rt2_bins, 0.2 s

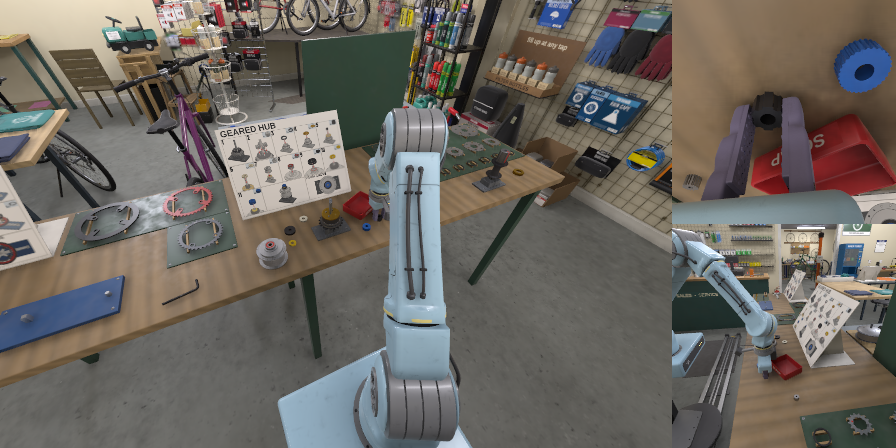R 557 -246 18, 0 1 -100, 0 100 1, 22. Camera 14 151 641, 65 -29 -71, -41 -91 0

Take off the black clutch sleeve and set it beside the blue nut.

0 128 130 132 128 128 128 40
